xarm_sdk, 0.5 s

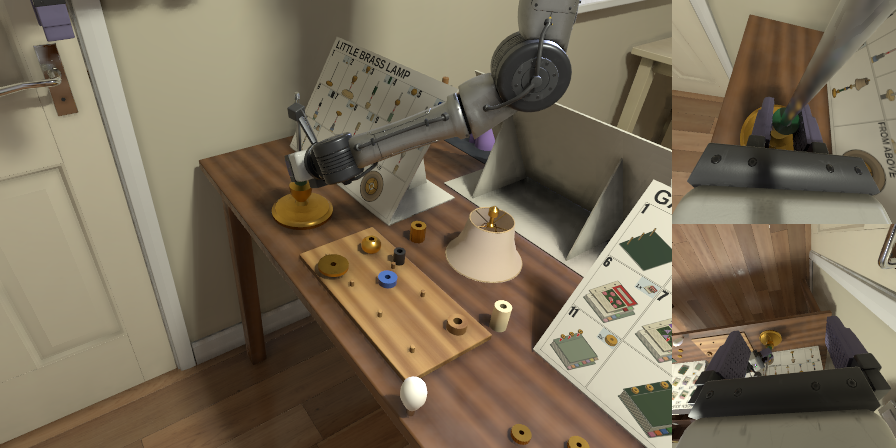R 634 -225 408, 0 0 -100, 0 -100 0, 94. L 283 -82 117, -1 -87 -49, -100 1 0, 26. Base. Camera 688 705 615, -43 -68 -59, -85 53 0
right.set_servo_cartesian([633.6, -224.8, 407.8, 180.0, 0.0, 0.0])
right.set_gripper_position(850)
left.set_servo_cartesian([283.5, -82.3, 117.2, -179.6, -60.9, -90.9])
left.set_gripper_position(238)
base.move(0.0, 0.0, 0.0)

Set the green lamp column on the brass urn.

right.set_servo_cartesian([633.5, -225.1, 407.9, 180.0, 0.0, 0.0])
left.set_servo_cartesian([282.9, -83.1, 117.2, -179.7, -60.9, -90.9])
left.set_gripper_position(464)
